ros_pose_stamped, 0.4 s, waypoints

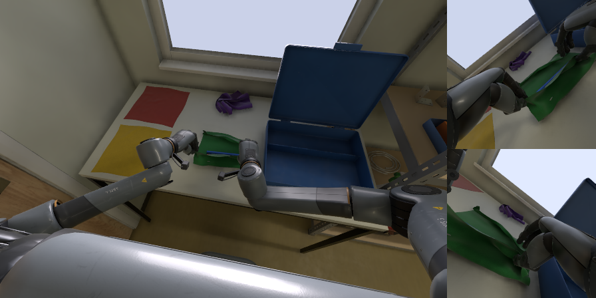R 529 7 846, 41 7 -91, 91 4 41, 25, tips 17 26 123, 25 67 125, 6 67 124, -14 67 121. L 501 194 865, 18 -12 -98, -96 20 -20, 0, tips 16 -43 123, 24 -51 125, 6 -49 125, -13 -47 121. Base. Head 10 56. Camera 120 12 1476, 55 10 -83, 17 -99 0
right_pose: {position: {x: 0.5287, y: 0.0074, z: 0.8463}, orientation: {x: 0.671, y: 0.710, z: 0.171, w: 0.125}}
right_gripper: {position: 0.0249}
right_thumb: {thumb_x: 0.0166, thumb_y: 0.0259, thumb_z: 0.1233}
right_index: {index_x: 0.0254, index_y: 0.0674, index_z: 0.1246}
right_middle: {middle_x: 0.0056, middle_y: 0.0673, middle_z: 0.1243}
right_ring: {ring_x: -0.0144, ring_y: 0.0674, ring_z: 0.1212}
left_pose: {position: {x: 0.5012, y: 0.1944, z: 0.8650}, orientation: {x: -0.622, y: 0.775, z: -0.106, w: 0.031}}
left_gripper: {position: 0.0000}
left_thumb: {thumb_x: 0.0156, thumb_y: -0.0429, thumb_z: 0.1226}
left_index: {index_x: 0.0238, index_y: -0.0510, index_z: 0.1250}
left_middle: {middle_x: 0.0056, middle_y: -0.0489, middle_z: 0.1255}
left_ring: {ring_x: -0.0126, ring_y: -0.0475, ring_z: 0.1206}
base: {forward: 0.0000, left: 0.0000, turn_left: 0.000}
head: {pan: 0.173, tilt: 0.978}

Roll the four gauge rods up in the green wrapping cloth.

right_pose: {position: {x: 0.5316, y: 0.0081, z: 0.8429}, orientation: {x: 0.682, y: 0.719, z: 0.113, w: 0.076}}
right_gripper: {position: 0.0253}
right_thumb: {thumb_x: 0.0168, thumb_y: 0.0258, thumb_z: 0.1231}
right_index: {index_x: 0.0251, index_y: 0.0674, index_z: 0.1247}
right_middle: {middle_x: 0.0056, middle_y: 0.0664, middle_z: 0.1243}
right_ring: {ring_x: -0.0143, ring_y: 0.0675, ring_z: 0.1212}
left_pose: {position: {x: 0.5012, y: 0.1946, z: 0.8651}, orientation: {x: -0.621, y: 0.776, z: -0.105, w: 0.031}}
left_thumb: {thumb_x: 0.0206, thumb_y: -0.0660, thumb_z: 0.1111}
left_index: {index_x: 0.0228, index_y: -0.0349, index_z: 0.1178}
left_middle: {middle_x: 0.0056, middle_y: -0.0394, middle_z: 0.1202}
left_ring: {ring_x: -0.0122, ring_y: -0.0481, ring_z: 0.1205}
